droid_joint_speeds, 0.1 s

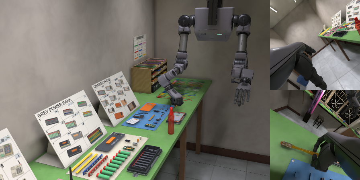R joints 12 0 80 36 -84 -80, 457 -168 18, 0 0 -100, 20 98 0, 0, tips 16 35 109, 22 54 109, 5 44 67, -12 41 60, -27 39 54. L joints 24 1 75 9 -38 -9, 694 265 177, 42 -3 -91, -90 8 -42, 96, tips 15 12 123, 26 -105 124, 5 -106 125, -16 -106 122, -40 -102 103. Torso joints 682. Base. Camera 2366 335 758, -87 -38 -30, -40 92 -2

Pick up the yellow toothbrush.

[-0.04, 0.00, 0.24, -0.01, -0.17, 0.12, 1.00, 0.000, 0.000, 0.000, 0.000, 0.000, 0.000, 0.000, 0.000, 0.000, 0.000, 0.000, 0.000, 0.000, 0.000, 0.000, -0.01, 0.00, 0.01, 0.00, 0.00, 0.00, 0.00, 0.000, 0.000, 0.000, 0.000, 0.000, 0.000, 0.000, 0.000, 0.000, 0.000, 0.000, 0.000, 0.000, 0.000, 0.000, 0.000, 0.000, 0.000, 0.00]
